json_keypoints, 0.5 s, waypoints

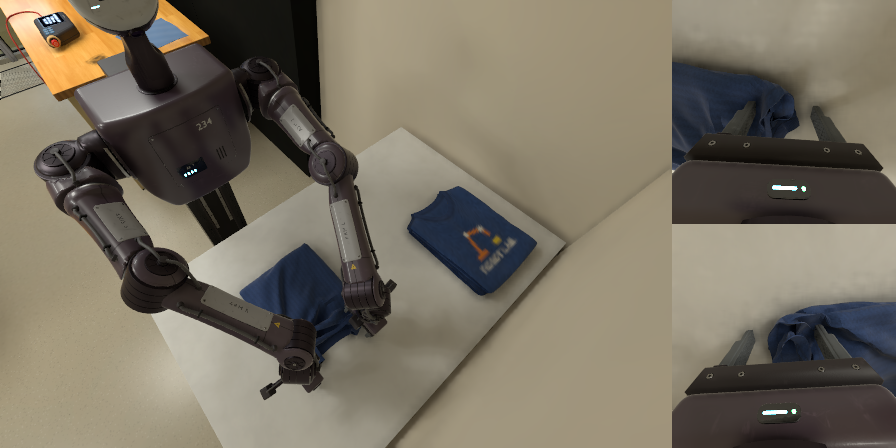R 591 -90 19, -12 7 -99, -99 0 12, 87. L 597 103 19, -13 -7 -99, 99 0 -13, 80. Base. Camera 745 -114 942, -40 35 -84, 66 75 0
{"right": {"points": [605.2, -98.2, 137.8, 643.7, -89.4, 12.6, 537.8, -89.9, 25.5]}, "left": {"points": [612.6, 111.4, 137.7, 646.4, 102.9, 12.5, 547.4, 103.2, 25.6]}, "base": [0.0, 0.0, 0.000]}

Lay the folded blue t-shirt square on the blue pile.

{"right": {"points": [599.8, -98.5, 136.1, 625.8, -89.7, 11.5, 540.2, -90.1, 23.6]}, "left": {"points": [609.0, 111.5, 134.4, 629.6, 102.7, 10.0, 550.9, 103.5, 22.4]}, "base": [0.1, 0.0, 0.000]}
